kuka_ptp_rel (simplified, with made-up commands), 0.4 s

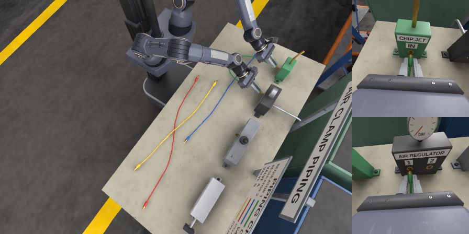R joints -8 58 17 79 70 -36 95, 717 -40 58, 80 0 -60, 0 -100 0, 12. L joints -1 50 10 84 70 -24 94, 717 150 58, 79 1 -62, 1 -100 0, 12. Torso joints 474. Base. Camera 714 -644 1062, -26 21 -94, 81 58 -10

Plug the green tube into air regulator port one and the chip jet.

R: PTP_REL {A1 0.06, A2 1.28, A3 -0.02, A4 -2.77, A5 1.74, A6 0.65, A7 -2.57}
R: GRIP(0.4)
L: PTP_REL {A1 -0.22, A2 1.34, A3 -0.45, A4 -2.75, A5 3.06, A6 0.75, A7 -3.31}
L: GRIP(0.0)
SET_base({forward -0.4, left 0.2, turn_left 0.01})
